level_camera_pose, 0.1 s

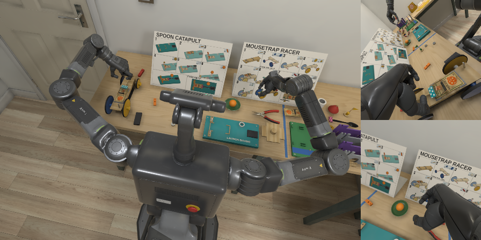R 395 814 718, -40 91 8, 20 0 98, 19, tips 15 23 124, 15 71 126, 6 43 74, -10 41 66, -22 40 59. L -282 883 845, 1 100 0, -98 0 20, 24, tips 17 -20 107, 16 -75 108, 7 -43 74, -10 -40 66, -21 -39 59. Base. Camera 1023, 2 83 56, 100 -2 0
R599704429460591508520500598019t500500500i500500500m500500500r500500500l500500500 L429721461501600500402500520024t500500500i500500500m500500500r500500500l500500500 B500500500

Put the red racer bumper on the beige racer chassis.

Rm500500499l500500499 L430721461501600500402500520029t501505508i499493510r500500499l501500499
